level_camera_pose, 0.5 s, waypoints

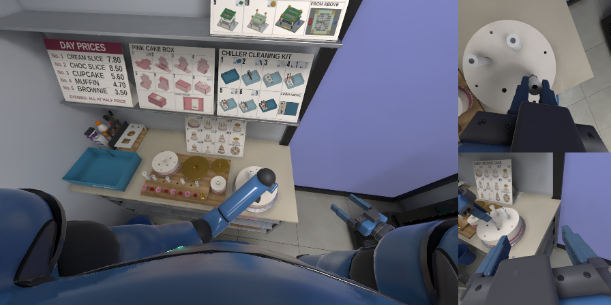R 483 649 198, -36 41 84, 92 -1 40, 94. L 198 757 320, 24 94 24, 72 0 -69, 22. Base. Camera 940, 0 82 58, 100 0 0
R621662299464541584592499540094 L550689330524594524572500431022 B500500500

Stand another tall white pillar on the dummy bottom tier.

L550695330524594524572500431000
